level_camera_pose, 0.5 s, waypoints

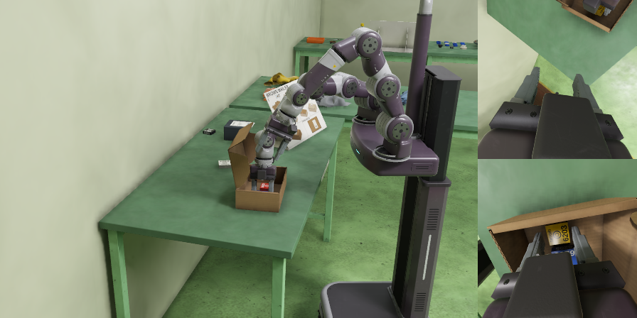R 90 927 1875, -3 98 -17, -98 0 19, 53. L 100 685 1731, -43 90 -2, 90 43 3, 63. Base. Camera 965, 0 38 93, 100 0 0
R523732719497598483402500519053 L525671683457590498590543503063 B500500500

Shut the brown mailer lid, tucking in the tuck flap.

R525713721497598482402500519040 L520671695457590498590543503094 B499500500
